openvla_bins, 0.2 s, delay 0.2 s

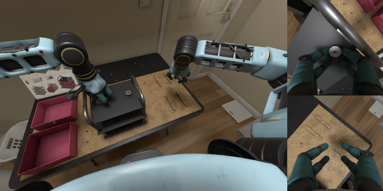R 185 -102 531, 20 22 95, 87 40 -28, 30, tips 18 -23 131, 19 23 131, -19 23 131, -19 -23 131. L -184 11 426, 0 57 82, -89 -37 26, 23, tips 18 20 131, 19 -20 131, -19 -18 130, -19 19 130. Base. Camera 582, 0 -58 -82

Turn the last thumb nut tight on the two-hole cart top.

128 128 128 128 128 128 68 128 128 128 128 128 128 128 128 128 128 128 128 132 131 126 128 170 188 13 128 132 130 128 121 132 128 121 132 128 135 132 128 128 128
